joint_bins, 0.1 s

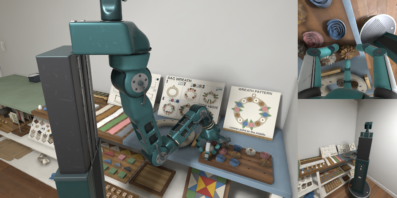R joints -32 11 113 -15 -87 -161, 433 191 907, 0 0 -100, -99 -16 0, 52, tips 0 -34 152, 30 17 152, -30 17 152. Torso joints 714. Base. Camera 119 -634 1535, 3 93 -38, 100 -3 0

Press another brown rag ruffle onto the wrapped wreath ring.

128 128 128 128 128 128 80 128 131 128 125 126 128 130 127 128 128 128 128 128
